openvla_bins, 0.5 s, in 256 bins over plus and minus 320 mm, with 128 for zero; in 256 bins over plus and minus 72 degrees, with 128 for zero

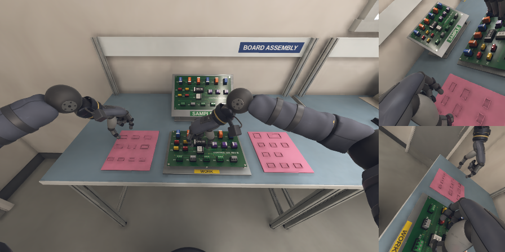R 38 73 531, 0 74 67, -99 -8 9, 28, tips 15 17 125, 15 76 125, 6 43 72, -10 39 62, -21 39 57. L -257 19 554, 0 74 67, -51 58 -64, 29, tips 15 -16 125, 15 -77 125, 6 -44 74, -10 -40 66, -22 -39 60. Base. Camera 515, 0 -74 -67

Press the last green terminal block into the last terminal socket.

179 116 126 129 139 138 74 128 128 128 128 128 128 128 128 128 128 128 129 128 128 128 128 128 128 128 128 128 76 128 128 128 128 128 128 128 128 128 128 128 128 128 128 128 128 128 128
